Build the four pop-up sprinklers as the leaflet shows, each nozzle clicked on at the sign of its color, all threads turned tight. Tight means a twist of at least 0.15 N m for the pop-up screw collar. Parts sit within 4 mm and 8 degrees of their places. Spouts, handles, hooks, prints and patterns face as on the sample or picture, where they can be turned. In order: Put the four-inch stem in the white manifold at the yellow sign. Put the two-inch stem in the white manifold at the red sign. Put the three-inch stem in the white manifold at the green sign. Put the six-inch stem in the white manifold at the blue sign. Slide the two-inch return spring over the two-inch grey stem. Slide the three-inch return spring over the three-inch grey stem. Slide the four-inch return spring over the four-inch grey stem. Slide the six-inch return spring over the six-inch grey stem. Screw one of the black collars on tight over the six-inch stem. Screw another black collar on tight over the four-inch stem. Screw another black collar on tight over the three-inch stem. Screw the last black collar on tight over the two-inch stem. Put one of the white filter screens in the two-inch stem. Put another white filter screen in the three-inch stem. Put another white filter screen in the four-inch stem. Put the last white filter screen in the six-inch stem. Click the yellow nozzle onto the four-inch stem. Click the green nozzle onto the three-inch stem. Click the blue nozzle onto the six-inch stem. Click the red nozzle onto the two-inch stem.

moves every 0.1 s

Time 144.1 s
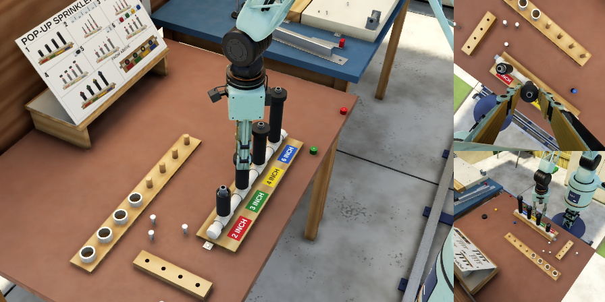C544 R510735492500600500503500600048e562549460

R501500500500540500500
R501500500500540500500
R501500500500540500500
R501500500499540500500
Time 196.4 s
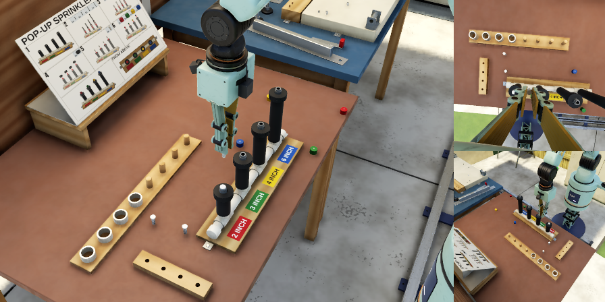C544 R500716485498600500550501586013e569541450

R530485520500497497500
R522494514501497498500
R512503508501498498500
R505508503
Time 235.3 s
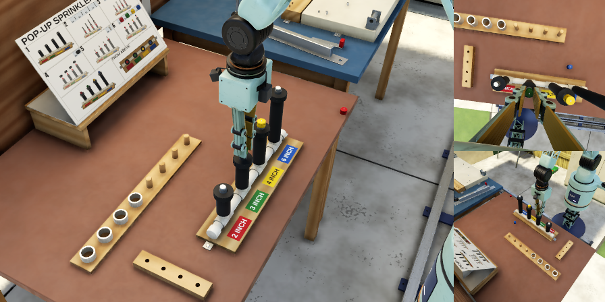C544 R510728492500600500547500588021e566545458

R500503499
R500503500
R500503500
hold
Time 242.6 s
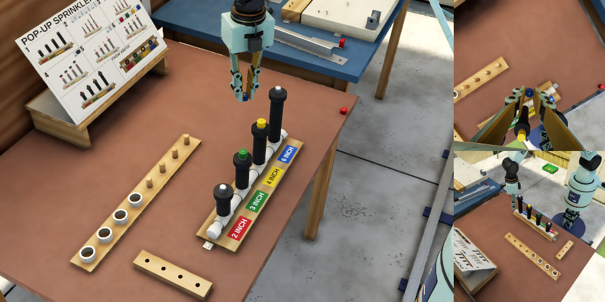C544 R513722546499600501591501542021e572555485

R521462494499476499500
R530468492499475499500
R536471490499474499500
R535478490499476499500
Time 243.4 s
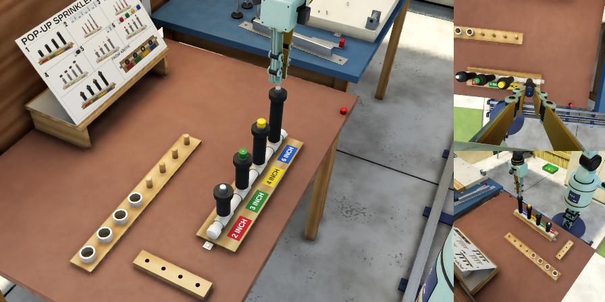C544 R534705540499600500548501588021e591540474

R501515500
R500508500
hold
R500499499
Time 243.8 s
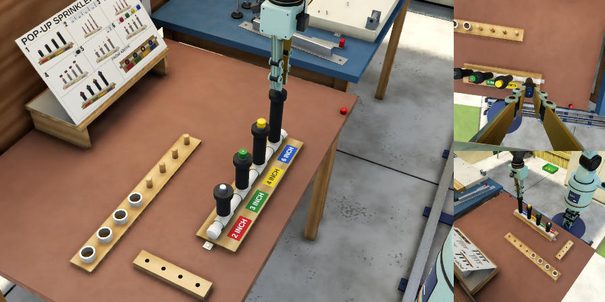C544 R535709540500600500546500589021e589541476

hold
R500501500
R500502500
R500503500
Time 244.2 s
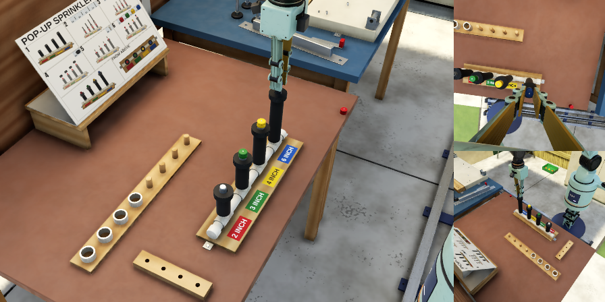C544 R535710540500600500546500589021e589541476

R501503499
R501503499
R501503500
R500503500
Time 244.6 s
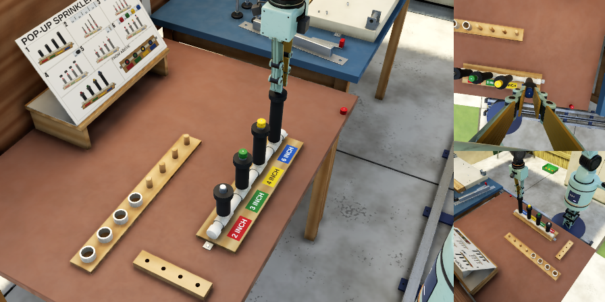C544 R535711539500600500546500589021e589542477

R500503500
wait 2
R499503499
R499503498
R500503498
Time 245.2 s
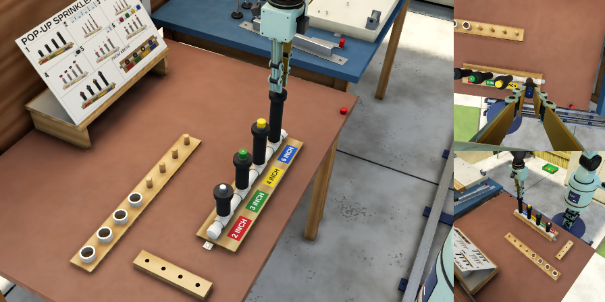C544 R535711539500600501546499589021e588542476

R502503499
R502503500
R502503501
R502503501499500500500
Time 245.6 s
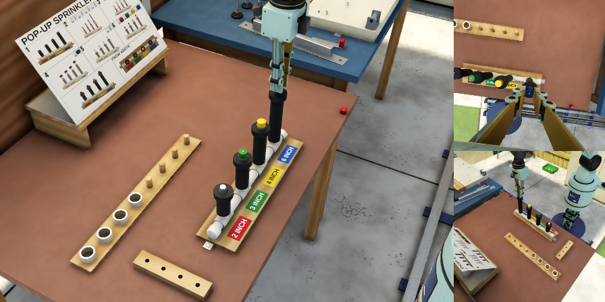C544 R535711539500600500546500589021e589541476

R501503502
R500503502
R499503502
R498503500
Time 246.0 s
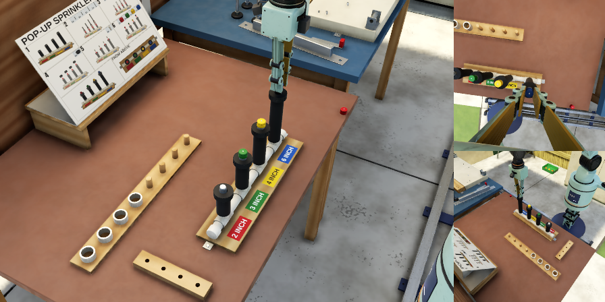C544 R535711540500600500546500589021e589542477

hold
hold
R501503499
hold
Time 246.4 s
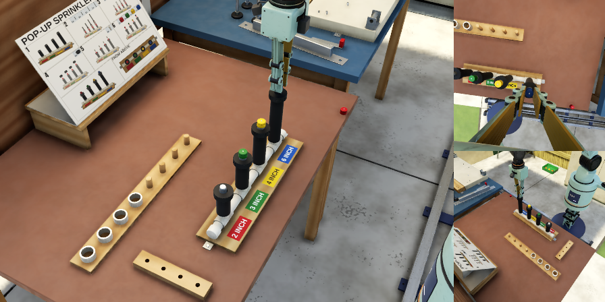C544 R535711539500600500546500589021e589542477

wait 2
R500505500
R500506500
R500508500
R500510500
hold
R500510499
hold
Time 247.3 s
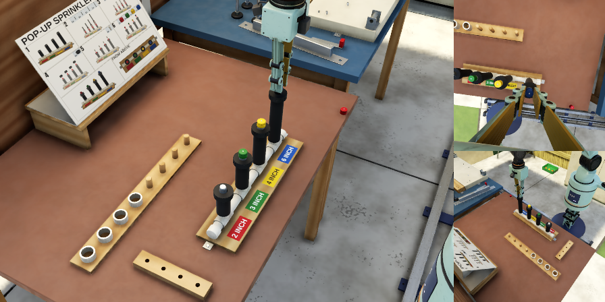C544 R535711539499600501546500589021e589542477

hold
R501506499
R500503499
R499503499
R498503500
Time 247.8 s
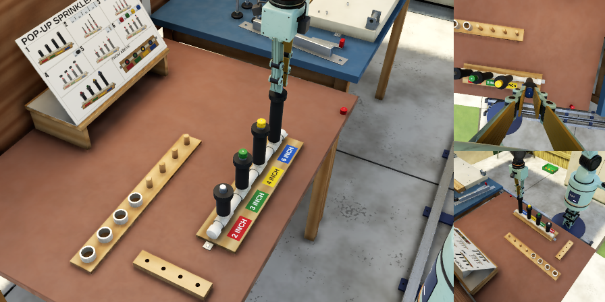C544 R535711539500600500546500589021e589542477

R499503499
R500503498
R502503498
R502503500
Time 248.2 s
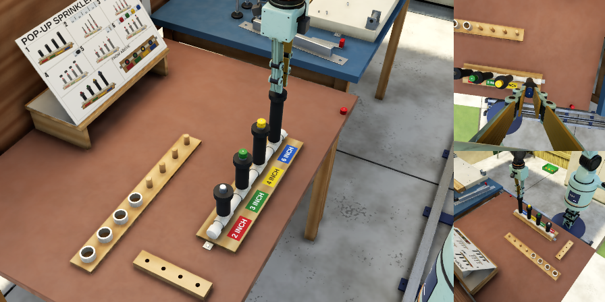C544 R535711539500600500546500589021e589541476

R502503501
R501503502
R500503502
R499503502
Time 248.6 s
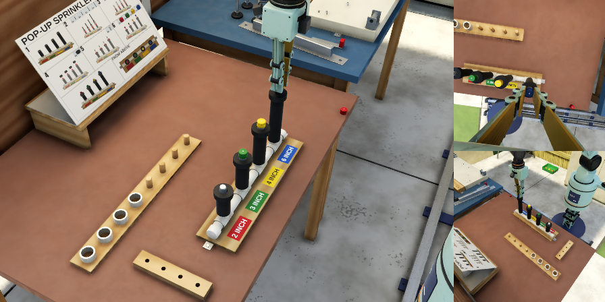C544 R535711539500600500546500589021e589542477

R499503501
R498503501
R499503500
R500503499
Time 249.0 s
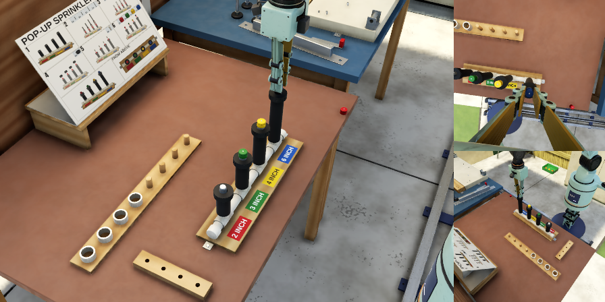C544 R535711540500600500546500589021e588542477

hold
hold
hold
R500504500
R500506500
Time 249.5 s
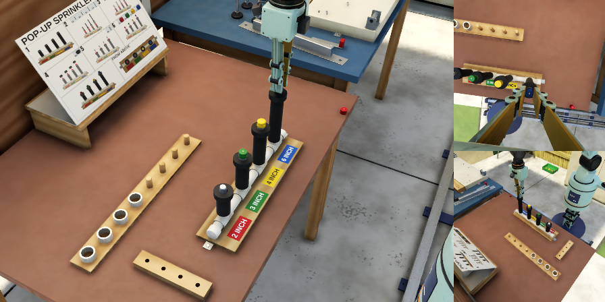C544 R535711539500600500546500589021e589542477

R500507500
R500508499
R500508499
hold
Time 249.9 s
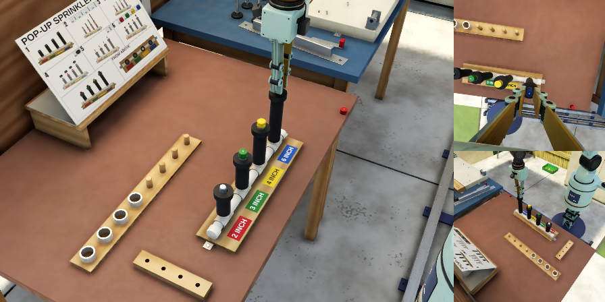C544 R535712539500600500546500589021e588542477

hold
hold
R500503500
R500501500500500500522
hold
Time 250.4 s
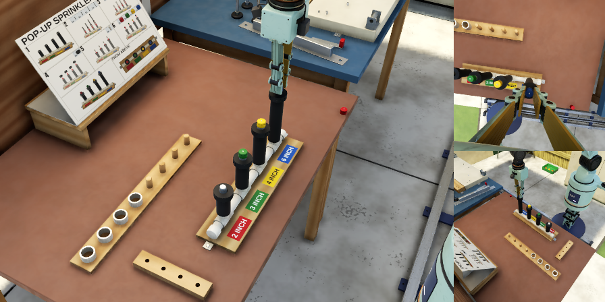C544 R535712539500600500546500589026e588542477

hold
R500500500
R500497500500500500505
R500489500
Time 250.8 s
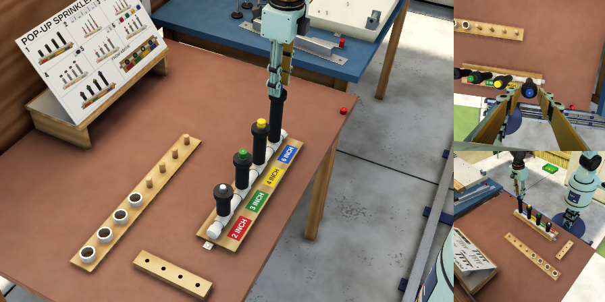C544 R535711539500600500546500589050e588542477

R501481500
R504479503
R510483507
R521492516
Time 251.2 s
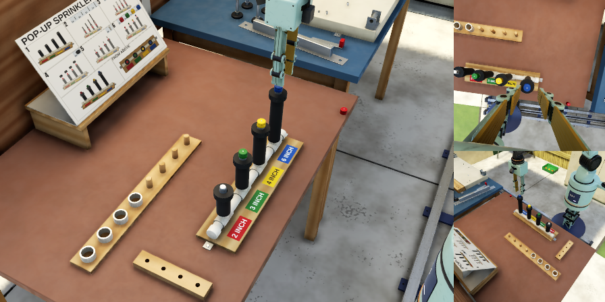C544 R538704541500600501546500589050e593539474

R531499523
R537508529
R539516530
R539522529
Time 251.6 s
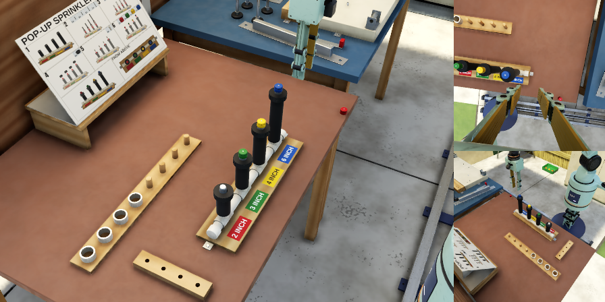C544 R555708554499600499546501589050e599540482

R538526528
R536529527501500499500
R534532526
R533533525
